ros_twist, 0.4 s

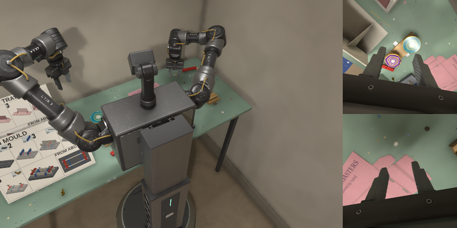R 500 -386 98, -1 0 -100, -49 -87 1, 43. L 431 270 341, 0 0 -100, 59 -81 0, 50. Base. Camera -627 291 1197, 57 -34 -75, -48 -88 3

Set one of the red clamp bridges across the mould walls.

right_twist: {linear: {x: 0.124, y: -0.229, z: -0.037}, angular: {x: 0.00, y: 0.01, z: -1.49}}
right_gripper: {position: 0.043}
left_twist: {linear: {x: 0.000, y: 0.000, z: 0.000}, angular: {x: 0.00, y: 0.00, z: 0.00}}
left_gripper: {position: 0.050}
cmd_vel: {linear: {x: 0.000, y: 0.000}, angular: {z: 0.000}}
